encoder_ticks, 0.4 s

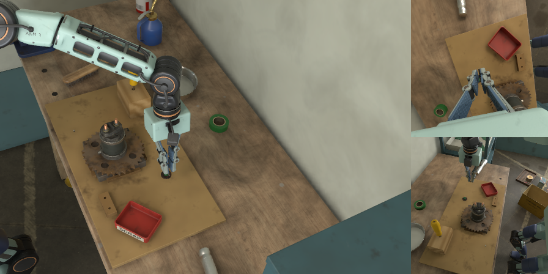R joints -26 40 -53 88 27 66 60, 554 -117 139, -1 -11 -99, -100 0 1, 8. Torso joints 356. Camera 225 -786 1125, 35 55 -76, 89 -46 8
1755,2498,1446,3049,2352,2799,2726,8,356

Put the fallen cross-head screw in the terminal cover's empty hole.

1800,2475,1471,3040,2383,2840,2690,0,356
